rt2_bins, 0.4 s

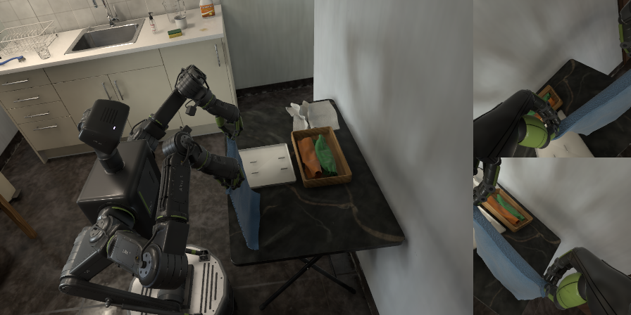R 400 -104 315, 0 0 -100, 98 17 0, 2, tips 16 39 123, 23 56 125, 6 56 125, -10 43 56, -22 42 51. L 403 114 329, 0 0 -100, -99 11 0, 0, tips 16 -45 122, 24 -52 124, 7 -54 125, -10 -43 56, -22 -42 51. Base. Camera 529 -786 1029, -10 74 -66, 99 0 -15

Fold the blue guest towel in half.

0 128 129 127 128 128 128 255 128 128 128 128 128 128 128 128 128 128 128 128 128 128 128 127 127 128 128 128 128 255 128 128 128 128 128 128 128 128 128 128 128 128 128 128 128 128 128 128
